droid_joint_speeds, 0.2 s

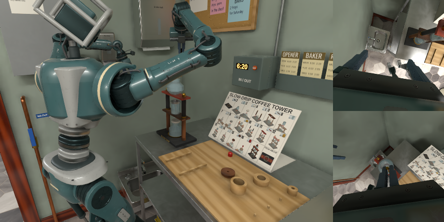R joints 117 42 -77 90 -80 88 21, 518 -155 515, 48 31 -82, 54 -84 0, 7. L joints 136 45 -130 97 -60 66 -164, 511 226 348, 24 -19 -95, -40 -91 8, 110. Torso joints 439. Base. Camera -385 -722 566, 76 56 -33, 59 -81 -2

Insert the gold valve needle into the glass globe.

[-0.12, -0.38, -0.04, -0.13, -0.10, -0.16, 0.08, 1.00, 0.00, -0.01, 0.00, 0.00, 0.00, 0.00, 0.01, 0.00, 0.000, 0.000, 0.000, 0.00]
